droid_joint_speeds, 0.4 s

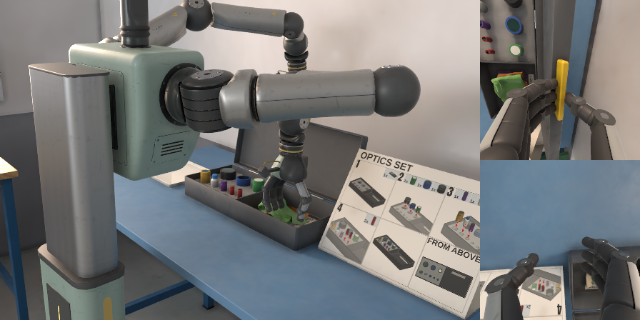R joints 102 57 -103 145 -83 2 91, 334 -236 152, -1 0 -100, 6 100 0, 69, tips 0 -44 145, 23 43 147, 0 43 147, -23 43 147. L joints 120 -4 -127 56 -67 37 -34, 692 27 306, 18 -1 -98, 98 -7 18, 9, tips 0 14 143, 23 -12 146, 0 -12 145, -23 -12 145. Torso joints 796. Base. Camera -569 -976 647, 67 68 -30, 72 -70 2

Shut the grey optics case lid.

[0.00, 0.00, 0.00, 0.00, 0.00, 0.00, 0.00, 0.44, 0.000, 0.000, 0.000, 0.000, 0.000, 0.000, 0.000, 0.000, 0.000, 0.000, 0.000, 0.000, 0.05, 0.16, 0.14, 0.30, 0.02, -0.20, 0.14, 1.00, 0.000, 0.011, 0.005, 0.000, -0.006, 0.004, 0.000, -0.004, 0.003, 0.000, -0.002, 0.003, 0.000, 0.000, 0.000, 0.000]
